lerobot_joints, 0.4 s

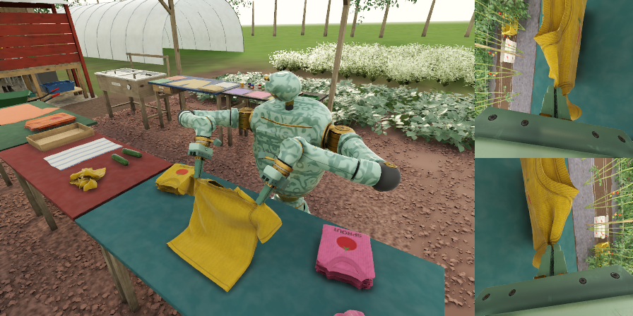R joints 106 53 -81 120 98 -87 -5, 544 -170 253, 56 24 -80, 80 10 59, 3. L joints 102 45 -76 120 96 -93 3, 542 123 253, 56 -26 -79, -79 10 -60, 2. Torso joints 264. Base. Camera 1125 462 786, -71 -52 -48, -59 81 -2
{"right_j1.pos": 105.7, "right_j2.pos": 52.6, "right_j3.pos": -80.8, "right_j4.pos": 120.3, "right_j5.pos": 98.0, "right_j6.pos": -87.5, "right_j7.pos": -4.5, "right_grip.pos": 3, "left_j1.pos": 101.7, "left_j2.pos": 44.9, "left_j3.pos": -76.4, "left_j4.pos": 119.7, "left_j5.pos": 95.9, "left_j6.pos": -92.5, "left_j7.pos": 2.6, "left_grip.pos": 2, "t1.pos": 264.4, "forward.pos": 0.0, "left.pos": 0.0, "turn_left.pos": 0.0}

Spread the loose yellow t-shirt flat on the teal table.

{"right_j1.pos": 102.7, "right_j2.pos": 55.9, "right_j3.pos": -82.1, "right_j4.pos": 128.0, "right_j5.pos": 94.5, "right_j6.pos": -86.7, "right_j7.pos": -2.0, "right_grip.pos": 2, "left_j1.pos": 99.2, "left_j2.pos": 47.2, "left_j3.pos": -78.5, "left_j4.pos": 127.4, "left_j5.pos": 92.8, "left_j6.pos": -92.9, "left_j7.pos": 6.3, "left_grip.pos": 0, "t1.pos": 264.4, "forward.pos": 0.0, "left.pos": 0.1, "turn_left.pos": 0.0}
